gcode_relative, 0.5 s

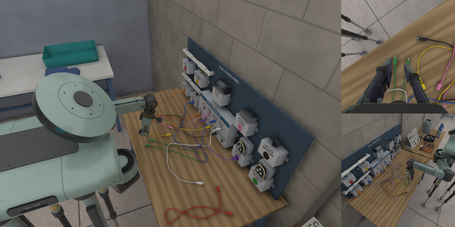R 426 374 121, -14 10 -98, 55 84 0, 30. Base. Camera 223 -601 1072, 27 72 -63, 94 -35 0

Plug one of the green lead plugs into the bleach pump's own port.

M100 (base) 0.0 -13.1 0.0
